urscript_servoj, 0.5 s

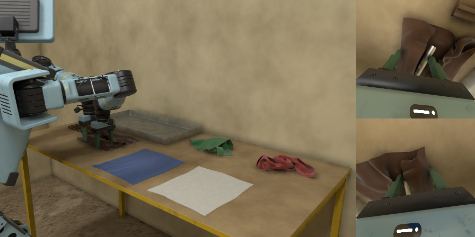R joints 122 18 -116 97 92 -65 -13, 481 -66 817, 0 0 -100, -100 0 0, 67. L joints 125 16 -118 94 96 -62 -14, 493 52 829, 2 -2 -100, 100 0 2, 72. Torso joints 405. Base. Camera -471 -1357 1366, 73 63 -26, 65 -76 1
servoj([2.1313, 0.3172, -2.0310, 1.6877, 1.6134, -1.1310, -0.2316]) # right
rq_move(101) # right
servoj([2.1811, 0.2712, -2.0641, 1.6485, 1.6671, -1.0897, -0.2424]) # left
rq_move(88) # left
set_torso([0.405])
set_base([0.000, 0.000, 0.0000])

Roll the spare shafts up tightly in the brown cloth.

servoj([2.1342, 0.3185, -2.0293, 1.6903, 1.6139, -1.1325, -0.2307]) # right
rq_move(128) # right
servoj([2.1648, 0.2687, -2.0690, 1.6366, 1.6784, -1.0931, -0.2543]) # left
rq_move(89) # left
